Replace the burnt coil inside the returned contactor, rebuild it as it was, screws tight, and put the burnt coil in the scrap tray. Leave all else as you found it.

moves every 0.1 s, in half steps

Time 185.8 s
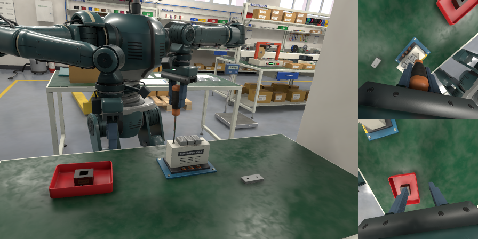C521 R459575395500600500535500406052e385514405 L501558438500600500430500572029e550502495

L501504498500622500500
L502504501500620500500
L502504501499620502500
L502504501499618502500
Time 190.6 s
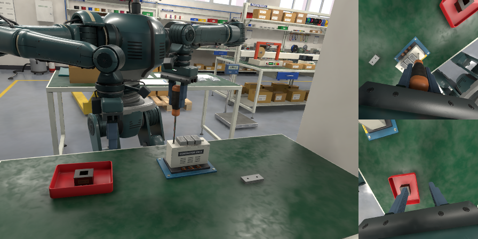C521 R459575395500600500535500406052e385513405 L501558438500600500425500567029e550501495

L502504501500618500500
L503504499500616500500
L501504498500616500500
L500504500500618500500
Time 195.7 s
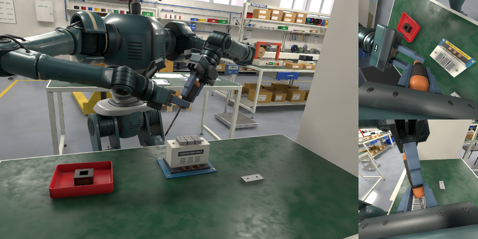C521 R508557437580538546554489416027e390525403 L508552437457582462561558554034e571521521

R500500500
hold
L503494503
L510482509
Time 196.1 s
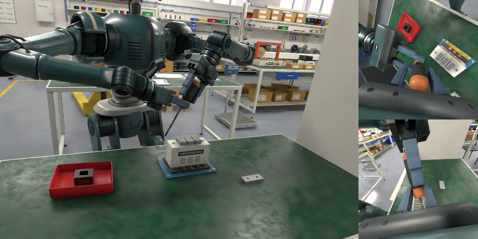C521 R508557437580538546554489416027e390525403 L509551437457582462561558555048e571521521

L521462519
L532440531
L544436547504500495500
L552450562509500490500
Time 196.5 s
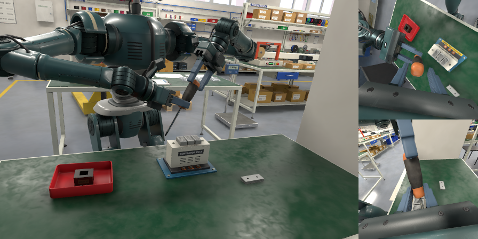C521 R508557437580538546554489416027e390525403 L515540444458583462562556555048e573516528

R502506494501502504500 L558476577513500485500
R509516484502506513500 L564498591519500479500
R520534471502510526500 L566512596522500476500
R530558453502518540500 L568516599524500476500e506478567
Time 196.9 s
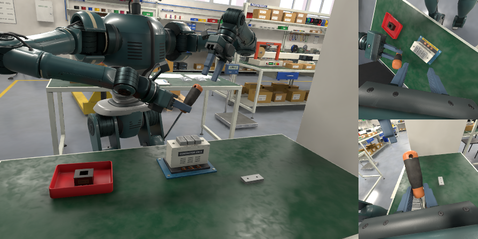C521 R510561434578545544551496414027e394523402 L529538462471592473568540561048e576512541

R537574434503528551500 L569516601525500474500
R540580427502534555500 L569516601525500474500
R539582422498538554500e606448496 L566516598524500476500
R540580420494542553500 L563514593524500476500
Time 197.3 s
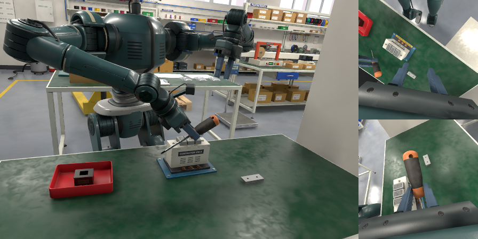C521 R518579418563573529528514405027e413513399 L544541483488599489573516566048e577509556

R540580420493546550500 L553512579521502479500
R537580422489550547500 L536508553514502488500
R537580423487550542500 L520504529509500492500
R535580429485546535500 L509502511
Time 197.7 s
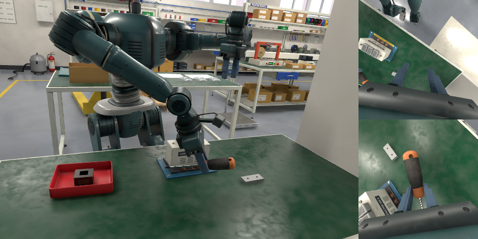C521 R526596401538592505488510401027e439509404 L552543496499600500575501566048e576509564

R527584448487536527500e589554538 Le500500500
R517586467490524518500e563572532
R509574484495512509500e536558526 L498500499
R506548495499504502500
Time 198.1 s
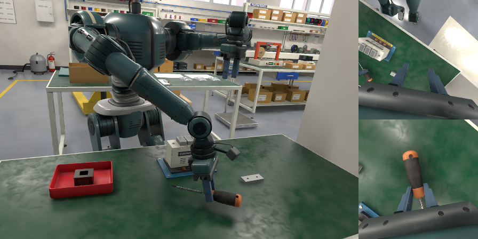C521 R530613392524597492468500405027e454521411 L553543496500600500575500566048e576509564

R502530501
R501518503
R502508501500500500519
hold
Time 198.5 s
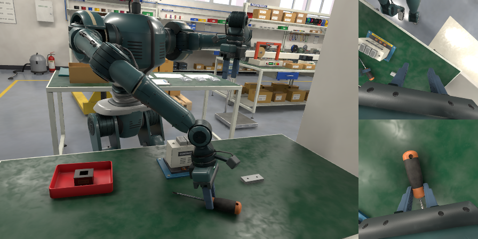C521 R530617392524597492468500405027e455525412 L553543496500600500575500566048e576509564

hold
hold
hold
hold
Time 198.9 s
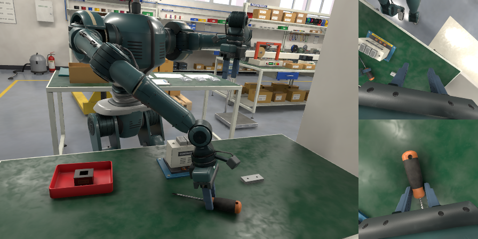C521 R530617392524597492468500405036e455525412 L553543496500600500575500566048e576509564

hold
hold
hold
hold
R497490501
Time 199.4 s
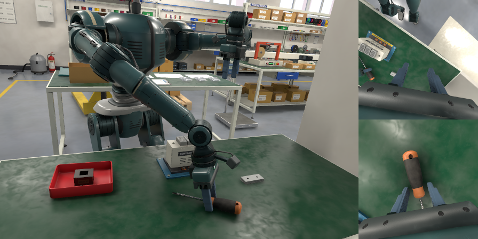C521 R530617392524597492468500405046e455525412 L553543496500600500575500566048e576509564

R493476502
R489452503
R484432505
R479420506
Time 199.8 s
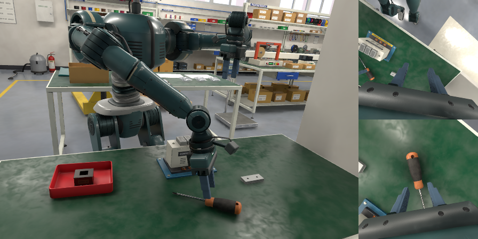C521 R527606393524597491468500405046e451516409 L553543496500600500575500566048e576509564

R479418508
R479418508
R481428507
R486448504
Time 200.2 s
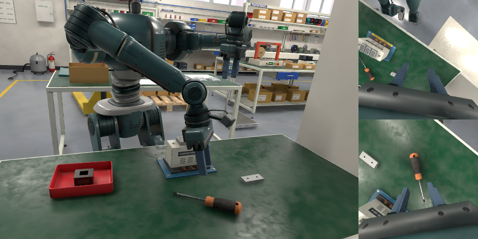C521 R523589395524597491468500405046e444504406 L553543496500600500575500566048e576509564

R492468504
R497484501
hold
hold
R500502500
